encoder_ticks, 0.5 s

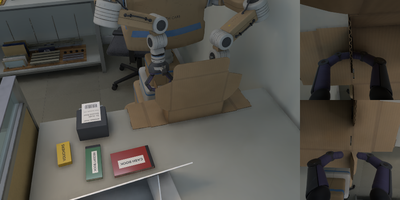R joints 113 9 -109 117 -71 -2 -75, 366 -109 62, 22 1 -98, 2 -100 0, 30, tips 0 -24 130, 0 23 130. L joints 105 10 -118 93 -62 -3 -98, 453 135 3, 21 0 -98, 0 -100 0, 0, tips 0 10 130, 0 -5 130. Torso joints 381. Base. Camera 1243 -342 832, -72 15 -67, 22 97 -2
3334,2146,812,3374,1241,2026,1196,30,0,-24,130,0,23,130,3239,2164,710,3106,1342,2016,936,0,0,10,130,0,-5,130,381,0,0,2048

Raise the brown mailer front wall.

3338,2149,822,3437,1229,2020,1254,31,0,-24,129,0,24,130,3236,2162,708,3100,1344,2019,931,0,0,-9,114,0,21,110,380,0,0,2048
